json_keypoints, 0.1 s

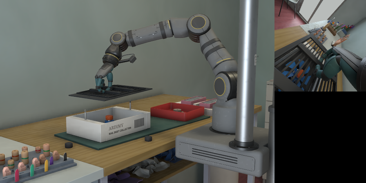R 476 216 159, 0 -2 -100, 2 100 -2, 4, tips 15 26 91, 16 48 92, 5 38 53. Base. Camera -517 1225 385, 63 -76 -15, -77 -63 -1
{"arm": {"points": [476.0, 218.2, 278.9, 475.4, 203.6, 159.2, 475.8, 227.7, 158.7], "thumb": [14.7, 26.0, 91.2], "index": [15.7, 47.7, 92.2], "middle": [5.3, 37.8, 52.9]}, "base": [0.0, 0.0, 0.000]}

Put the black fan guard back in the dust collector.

{"arm": {"points": [477.0, 236.6, 261.3, 477.0, 224.0, 141.6, 476.4, 244.0, 141.1], "thumb": [16.6, 45.9, 78.6], "index": [19.6, 28.1, 77.6], "middle": [5.3, 37.3, 53.2]}}
